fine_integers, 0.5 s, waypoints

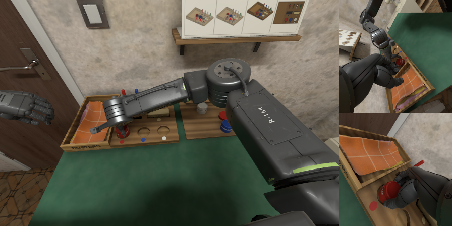R 507 108 854, 0 0 -100, 97 25 0, 43, tips 13 6 105, 18 62 106, 3 61 105, -10 55 102, -23 57 92. L 455 300 1001, 28 -2 -96, 9 100 1, 19, tips 16 -28 105, 18 -60 105, 3 -60 105, -10 -61 102, -23 -62 92. Base. Head -12 46. Camera 133 -14 1297, 68 -14 -72, -20 -98 0
50704,10755,85411,19172,24832,-17,4308,1345,565,10469,1824,6202,10557,347,6063,10477,-1008,5495,10242,-2287,5655,9164,45539,29975,100116,1316,28550,-109,1896,1568,-2827,10487,1792,-5980,10540,333,-5986,10513,-1040,-6058,10194,-2304,-6207,9196,0,0,0,-2022,8011

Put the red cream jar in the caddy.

50648,10798,83938,19324,24806,-56,2920,1493,2776,10260,1716,4847,10235,367,5392,10251,-1010,5534,10245,-2279,5715,9163,45601,29930,100080,1307,28626,-165,1838,1575,-2832,10487,1769,-5959,10557,333,-5971,10530,-1038,-6063,10190,-2301,-6224,9196,41,3,-1,-2014,8009
